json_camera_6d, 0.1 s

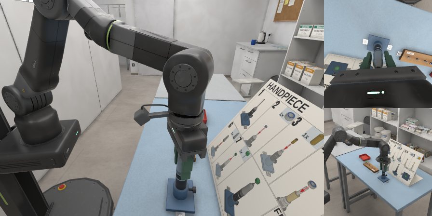R 47 138 390, 0 89 46, -23 -45 87, 37. Camera 1254, 0 -89 -45
{"arm": {"position": [0.047, 0.138, 0.390], "rotation": [-0.974, 0.107, -0.202, -0.228, -0.445, 0.866], "gripper": 0.037}}

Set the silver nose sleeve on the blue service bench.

{"arm": {"position": [0.046, 0.138, 0.390], "rotation": [-0.972, 0.110, -0.210, -0.237, -0.446, 0.863], "gripper": 0.000}}
